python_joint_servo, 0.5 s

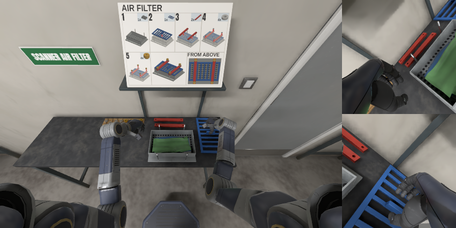R joints -9 25 31 68 3 -55 -26, 589 -265 84, 1 1 -100, 100 3 1, 44, tips 15 17 124, 21 76 125, 4 76 125, -13 77 122, -28 79 109. L joints -3 10 10 99 17 -73 -28, 502 185 169, 6 -3 -100, -94 35 -7, 26, tips 15 -27 124, 21 -67 125, 4 -68 125, -12 -68 122, -27 -70 109. Torso joints 790. Base. Head 0 49. Camera 112 0 789, 66 0 -75, 0 -100 0
right.servo_j([-0.160, 0.438, 0.539, 1.186, 0.059, -0.962, -0.454])
right.gripper.move(0.044)
right.move_thumb(0.015, 0.017, 0.124)
right.move_index(0.021, 0.076, 0.125)
right.move_middle(0.004, 0.076, 0.125)
right.move_ring(-0.013, 0.077, 0.122)
right.move_little(-0.028, 0.079, 0.109)
left.servo_j([-0.048, 0.171, 0.180, 1.736, 0.303, -1.269, -0.490])
left.gripper.move(0.026)
left.move_thumb(0.015, -0.027, 0.124)
left.move_index(0.021, -0.067, 0.125)
left.move_middle(0.004, -0.068, 0.125)
left.move_ring(-0.012, -0.068, 0.122)
left.move_little(-0.027, -0.070, 0.109)
torso.move(0.790)
base.move(0.000, 0.000, 0.000)
head.move(0.001, 0.850)

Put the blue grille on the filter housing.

right.servo_j([-0.122, 0.474, 0.546, 1.089, 0.037, -0.907, -0.458])
left.servo_j([-0.031, 0.174, 0.191, 1.744, 0.316, -1.288, -0.513])
